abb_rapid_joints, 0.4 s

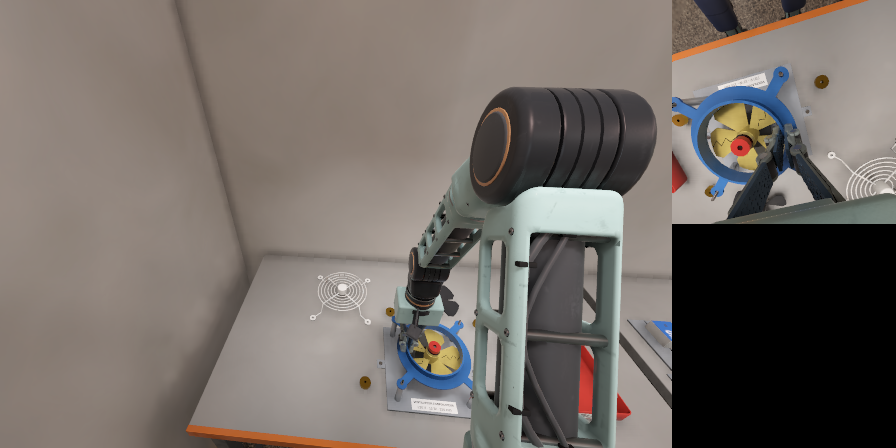R joints 0 30 1 125 -1 26 1, 418 4 911, -1 0 -100, -2 100 0, 4. Torso joints 422. Base. Camera 7 144 1575, 81 9 -59, 11 -99 0
MoveAbsJ [0.2,29.9,1.0,124.7,-1.2,25.8,0.8], vmax, fine, tool0;
g_MoveTo 4.2;
Set_torso [422.4];
Set_base [0.0,0.0,0.0];

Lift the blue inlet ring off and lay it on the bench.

MoveAbsJ [0.2,24.9,1.2,124.5,-1.0,30.9,0.9], vmax, fine, tool0;
g_MoveTo 0.0;
Set_base [-0.2,0.1,0.0];
